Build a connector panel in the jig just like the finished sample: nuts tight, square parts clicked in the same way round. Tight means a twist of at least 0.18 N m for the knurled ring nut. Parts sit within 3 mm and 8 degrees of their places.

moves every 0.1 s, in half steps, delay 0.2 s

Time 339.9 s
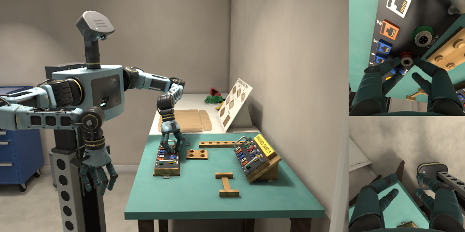C515 R441609459500600500415500552038t518473631i519527631m481526631r481474631e364549462 L498623570516595472587500549022t518518632i519480632m481482631r481519631e501566661

L488498499500604500500t500487495i500520491m500513494r500487494
L486498501500628500500t500486495i500522491m500509496r500491496
L484498503500640500500t500487495i500521491r500493497e506476500
L484498505498644500500m500506498r500494498
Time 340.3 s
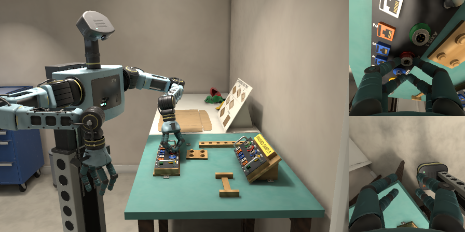C515 R441609459500600500415500552038t518473631i519527631m481526631r481474631e364549462 L497623569509595469596500528019t518517630i519482631m481494626r481507626e500565662

L486498509498646500500
L486498511498648500500t500488496i500519492m500504498r500495498
L489498516500648500500
L491498516500648500500t500489496i500518493m500503498r500497498
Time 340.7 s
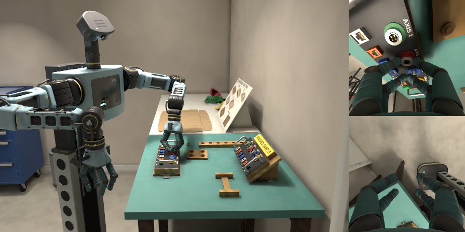C515 R441609459500600500415500552038t518473631i519527631m481526631r481474631e364549462 L494623569485595472587500451019t518517630i519482631m481494626r481507626e501562661

L493498518500648500500i500517493m500503499r500497499
L497498518500646500500t500490496m500502499r500498499
L501498518500646500500
L503498518502646500500e515490431
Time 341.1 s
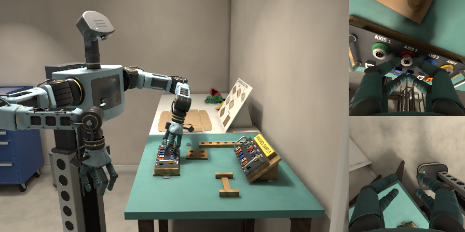C515 R441609459500600500415500552038t518473631i519527631m481526631r481474631e364549462 L492623572469595492523500403019t518517631i519482631m481494626r481507626e505562652

L507498516502648500500e513486434
L509498514502648500500t500487496i500518493m500505498r500495498e511482440
L511498512500646500500t500487495i500519492m500506497e508480450
L514498511500646500500r500494497
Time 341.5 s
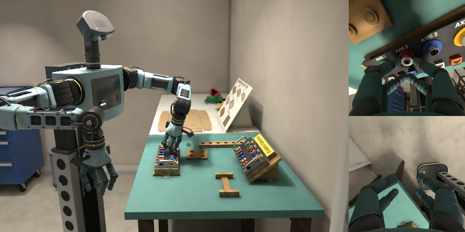C515 R441609459500600500415500552038t518473631i519527631m481526631r481474631e364548462 L493623575473595518444500417019t518518630i519483630m481494627r481507626e507561641

L516498507500646500500r500495498
L516498503500646500500t500487496m500505498
L516498499500646498500
L514498497500646498500
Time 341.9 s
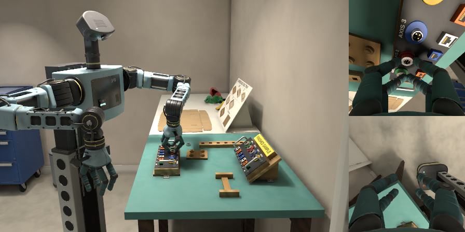C515 R441609459500600500415500552038t518473631i519527631m481526631r481474631e364549462 L496623577495595532401500485019t519518630i519483630m481494626r481507626e509558634

L512498495502646498500t500488496i500518493
L510498492502646500500i500517494m500503499r500497499
L508500490502646500500t500489496i500516494
L504498488500646500500t500492497i500512496m500502499r500498499
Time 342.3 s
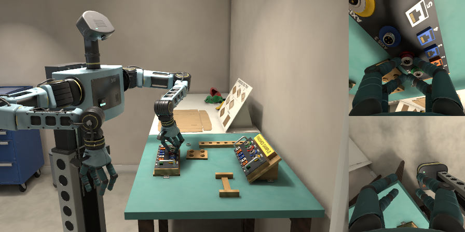C515 R441609459500600500415500552038t518473631i519527631m481526631r481474631e364549462 L499623576521595525422501563019t519518631i519483631m481494627r481507627e509554634

L501498488500636500500t500497499i500504498m500501499r500499499
L500500490500618498500t500501500i500499500m500499500r500501500
L498498494500580498500t500504500i500497500m500497500r500503500
L498500498500544500500t500505500i500496499m500495500r500505500
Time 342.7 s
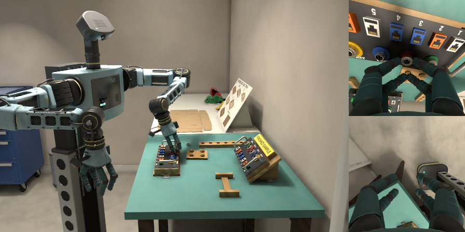C515 R441609459500600500415500552038t518473631i519527631m481526631r481474631e364549462 L500623573532595502492500600020t519518631i519482631m481493627r481507627e509550641

Lm500496500r500504500
Lt500501500
Lt500501500i500500501m500492502r500507502
Lm500491503r500509503
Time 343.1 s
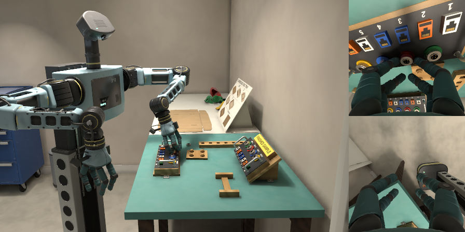C515 R441609459500600500415500552038t518473631i519527631m481526631r481474631e364549462 L500623572532594491527500596028t519522631i519478631m481490627r481511627e508548645

L500498504500480500500m500491503r500509503
L500496508500448500500m500493502
L500496510500412500500i500499500r500504502
L497496514500384500500m500497501
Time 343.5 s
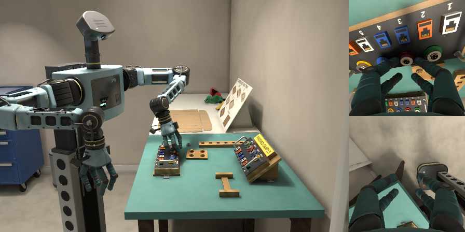C515 R441609459500600500415500552038t518473631i519527631m481526631r481474631e364549462 L500623572532595491526500597029t519523631i519477631m481482629r481519629e508548645

L495498516500366500500r500502501
L491498516500358500500
L489498516500354498500
L487498513500354498500e499522474
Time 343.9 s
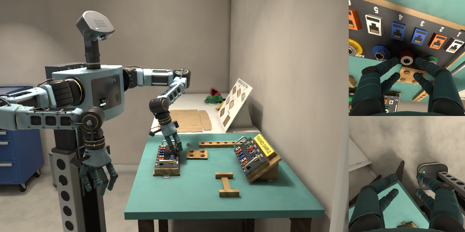C515 R441609459500600500415500552038t518473631i519527631m481526631r481474631e364549462 L500623574531595510469500595030t519523631i519477631m481477631r481522631e509551638

L486498511500354498500
L484498507500354500500
L484500505500354500500
L484500501500354500500
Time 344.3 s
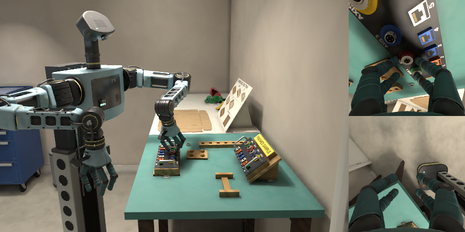C515 R441609459500600500415500552038t518473631i519527631m481526631r481474631e364549462 L498622576514595529409500542031t519523631i519476631m481477631r481523631e509555633

L484500499500354500500
L484498495500354500500
L486498493500354500500
L490498490500354500500
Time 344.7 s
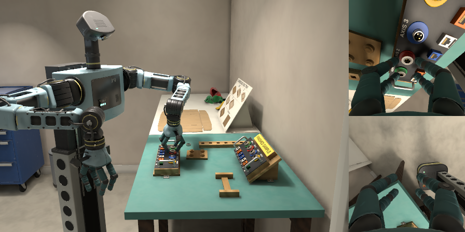C515 R441609459500600500415500552038t518473631i519527631m481526631r481474631e364549462 L495622576488595530408500462031t519523631i519476631m481477631r481523631e508559636

L492498490498354500500e489504562
L497498488498354500500
L499498488498354500500
L503498486498354502500
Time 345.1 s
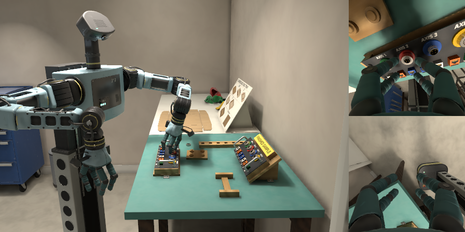C515 R441609459500600500415500552038t518473631i519527631m481526631r481474631e364549462 L493622574470595511465500406031t519523631i519476631m481477631r481523631e507562644

L504498488498354502500
L506498488498354502500
L508498492498354502500
L510498494498354502500
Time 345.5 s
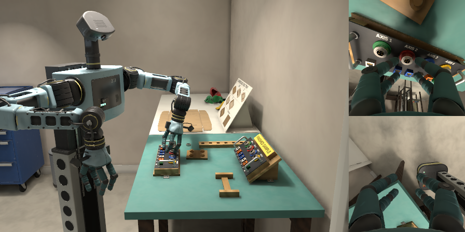C515 R441609459500600500415500552038t518473631i519527631m481526631r481474631e364549462 L493622571472595485545499411031t519523631i519476631m481477631r481523631e504562655

L512498497498354502500
L514498499498354502500e494506510
L514498501498354500500e500512492
L514500505498354500500e505520476
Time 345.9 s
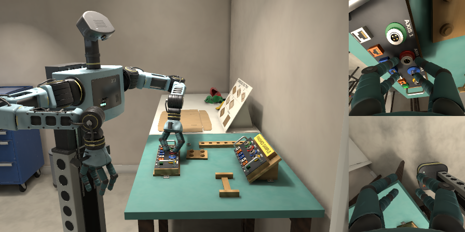C515 R441609460500600500415500552038t518473631i519527631m481526631r481474631e364549462 L495622569492595469596499473031t519523631i519476631m481477631r481523631e501563663

L512500506498360500500e510524462
L510500508498370500500
L508498506498398500500
L504498504498438498500
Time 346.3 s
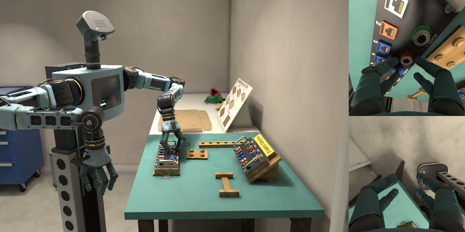C515 R441609459500600500415500552038t518473631i519527631m481526631r481474631e364549462 L498622570517595473586500551031t519523631i519476631m481477631r481523631e501565660

L502498504498470498500
hold
hold
hold
